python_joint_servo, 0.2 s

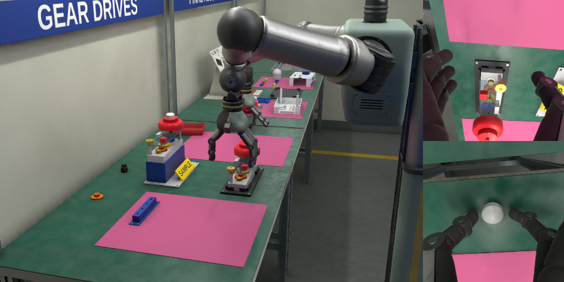R joints 94 56 -125 56 -64 19 -86, 549 -587 17, 0 0 -100, -100 0 0, 40, tips 0 -30 145, 23 100 131, 0 28 147, -23 102 129. L joints 113 38 -115 126 -71 9 -5, 426 163 141, 0 0 -100, 100 0 0, 105, tips 0 62 145, 23 -60 146, 0 -60 147, -23 -60 147. Torso joints 719. Base. Camera 114 1469 642, 26 -91 -32, -96 -27 -1
right.servo_j([1.648, 0.979, -2.179, 0.984, -1.120, 0.331, -1.501])
right.gripper.move(0.040)
right.move_thumb(0.000, -0.030, 0.145)
right.move_index(0.023, 0.100, 0.131)
right.move_middle(0.000, 0.028, 0.147)
right.move_ring(-0.023, 0.102, 0.129)
left.servo_j([1.977, 0.663, -2.000, 2.196, -1.242, 0.154, -0.081])
left.gripper.move(0.105)
left.move_thumb(0.000, 0.062, 0.145)
left.move_index(0.023, -0.060, 0.146)
left.move_middle(0.000, -0.060, 0.147)
left.move_ring(-0.023, -0.060, 0.147)
torso.move(0.719)
base.move(0.000, 0.000, 0.000)

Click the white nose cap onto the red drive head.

right.servo_j([1.648, 0.979, -2.180, 0.982, -1.120, 0.332, -1.502])
right.move_index(0.023, 0.103, 0.129)
right.move_ring(-0.023, 0.102, 0.130)
left.servo_j([2.010, 0.805, -2.056, 2.217, -1.264, 0.141, -0.210])
left.gripper.move(0.104)
left.move_ring(-0.023, -0.060, 0.146)
torso.move(0.718)
